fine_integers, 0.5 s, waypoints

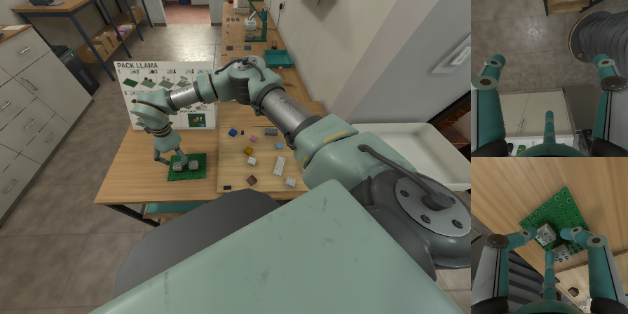R 502 27 911, -5 4 -100, 4 -100 -4, 45, tips 0 -31 146, 25 14 146, -27 16 146. L 291 449 1166, 0 0 -100, 0 -100 0, 142, tips 0 82 147, 71 -41 147, -71 -41 147. Base. Head -27 56. Camera 88 -29 1438, 50 -25 -83, -45 -89 0
50176,2738,91105,-31017,-709,803,4501,0,-3144,14643,2516,1439,14625,-2670,1592,14633,29063,44923,116642,31392,12,-26,14210,0,8201,14657,7110,-4104,14653,-7109,-4104,14653,0,0,0,-4681,9777

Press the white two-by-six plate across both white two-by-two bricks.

50221,2813,91379,-31014,-743,807,7712,0,-5312,15055,4721,2702,15058,-4725,2724,15045,29101,44926,116623,31384,7,-31,14210,0,8201,14656,7110,-4104,14652,-7110,-4105,14653,-19,-33,0,-4675,9778
